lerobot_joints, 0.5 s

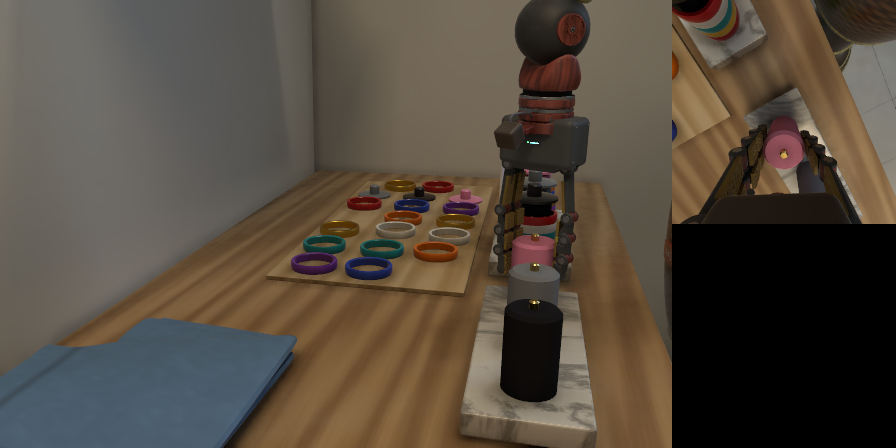R joints -25 10 44 108 0 18 147, 411 175 89, 1 0 -100, -85 52 0, 52. Torso joints 314. Base. Camera 506 1030 372, 17 -95 -27, -98 -18 -1
{"j1.pos": -24.7, "j2.pos": 9.5, "j3.pos": 43.7, "j4.pos": 108.1, "j5.pos": -0.3, "j6.pos": 18.2, "j7.pos": 146.7, "grip.pos": 40, "t1.pos": 313.7, "forward.pos": 0.0, "left.pos": 0.0, "turn_left.pos": 0.0}

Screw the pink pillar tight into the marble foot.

{"j1.pos": -24.8, "j2.pos": 9.5, "j3.pos": 43.6, "j4.pos": 108.1, "j5.pos": -0.3, "j6.pos": 18.3, "j7.pos": 146.3, "grip.pos": 50, "t1.pos": 313.7, "forward.pos": 0.1, "left.pos": -0.1, "turn_left.pos": 0.0}
